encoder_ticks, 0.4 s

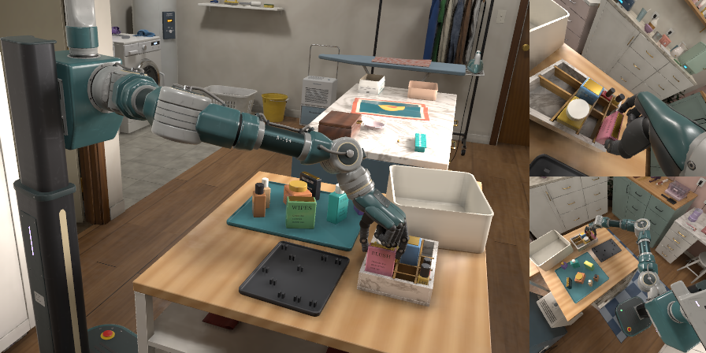R joints 76 118 -94 75 75 -46 45, 173 -810 100, 1 0 -100, 24 -97 0, 33, tips 15 15 125, 15 81 125, 6 45 63, -10 43 56, -22 42 51. Torso joints 656. Base. Camera -724 -1141 618, 76 54 -37, 59 -80 4
2915,3387,973,2900,2898,1530,2564,33,15,15,125,15,81,125,6,45,63,-10,43,56,-22,42,51,656,0,0,2048

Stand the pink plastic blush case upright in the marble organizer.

2917,3383,951,2898,2895,1548,2575,18,16,34,122,17,61,123,6,45,63,-10,42,57,-22,42,51,656,0,0,2048
